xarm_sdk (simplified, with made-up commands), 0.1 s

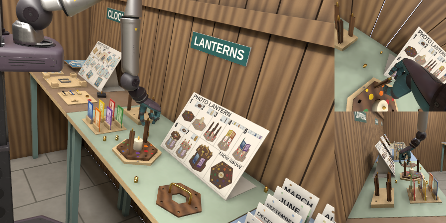R 507 -122 128, 5 3 -100, 100 1 5, 21, tips 15 22 124, 15 72 126, 6 43 74, -10 40 66, -21 39 60. Base. Camera -48 -1111 646, 51 78 -37, 86 -48 16
arm.set_servo_cartesian([507.5, -121.8, 128.2, 177.2, -1.8, 90.7])
arm.set_gripper_position(183)
arm.move_thumb(14.9, 21.7, 124.0)
arm.move_index(15.5, 71.7, 125.5)
arm.move_middle(6.4, 43.2, 74.2)
arm.move_ring(-9.8, 40.0, 66.0)
arm.move_little(-21.1, 38.7, 59.9)
base.move(0.0, 0.0, 0.0)

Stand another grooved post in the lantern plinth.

arm.set_servo_cartesian([507.7, -122.5, 147.7, 177.2, -1.8, 90.7])
arm.set_gripper_position(182)
arm.move_thumb(15.2, 21.1, 124.0)
arm.move_index(15.4, 71.5, 125.5)
arm.move_middle(6.4, 43.3, 74.4)
arm.move_little(-20.8, 38.8, 60.0)
base.move(0.1, -0.2, 0.0)
